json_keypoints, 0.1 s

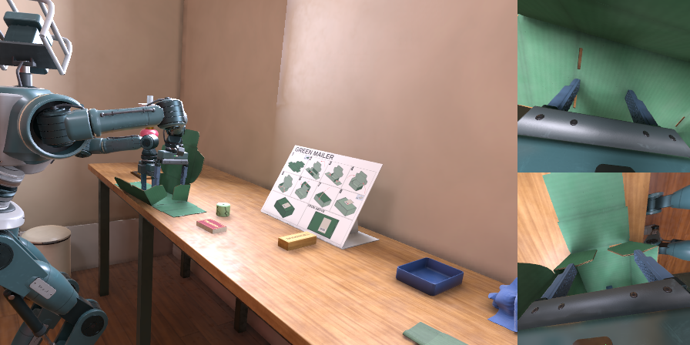R 493 -90 872, -7 1 -100, -100 2 7, 104. L 504 94 795, 1 0 -100, -4 -100 0, 83. Base. Camera -310 -1382 1226, 69 70 -19, 72 -69 8
{"right": {"points": [501.7, -90.6, 991.2, 554.8, -90.8, 866.9, 430.7, -88.9, 876.1]}, "left": {"points": [502.5, 93.6, 914.8, 501.6, 42.4, 794.7, 505.4, 145.1, 794.9]}, "base": [0.0, 0.0, 0.000]}

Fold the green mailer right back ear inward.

{"right": {"points": [506.6, -90.3, 973.6, 542.6, -91.4, 850.8, 453.8, -89.9, 857.0]}, "left": {"points": [503.3, 94.1, 896.9, 501.9, 44.2, 776.1, 504.8, 148.1, 777.8]}}
